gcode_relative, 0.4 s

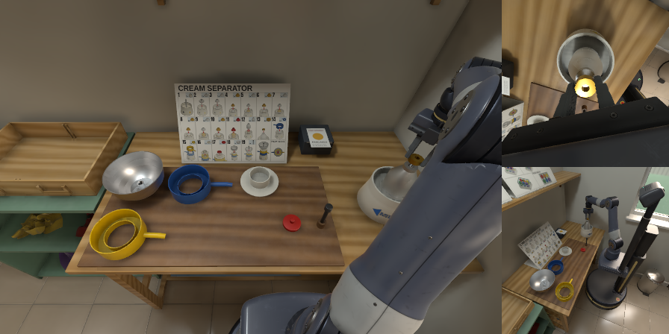R 458 -297 234, 0 1 -100, -79 -62 -1, 31. Base. Head 0 48. Camera 20 153 680, 67 0 -74, 0 -100 0

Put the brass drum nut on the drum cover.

G91 G1 X0.3 Y-1.5 Z-9.8 A0.0 B0.0 C0.0 S0.0
